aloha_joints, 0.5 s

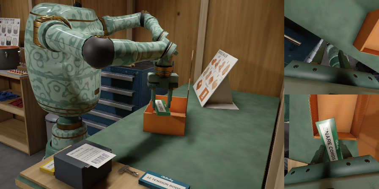R joints 90 40 -89 102 118 -107 -9, 483 -179 129, -1 -1 -100, 96 27 -1, 48. L joints 116 49 -118 120 119 -86 93, 417 220 147, 0 0 -100, 1 -100 0, 44. Torso joints 325. Base. Camera 581 -1103 450, -18 94 -29, 98 19 3
[2.017, 0.863, -2.054, 2.092, 2.069, -1.499, 1.619, 0.40, 1.575, 0.693, -1.551, 1.774, 2.061, -1.866, -0.164, 0.43, 0.325, 0.000, 0.000, 0.000]

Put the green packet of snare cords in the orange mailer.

[2.018, 0.861, -2.053, 2.093, 2.070, -1.499, 1.621, 0.40, 1.605, 0.395, -1.612, 1.597, 2.046, -1.804, 0.203, 0.35, 0.325, 0.000, 0.000, 0.000]
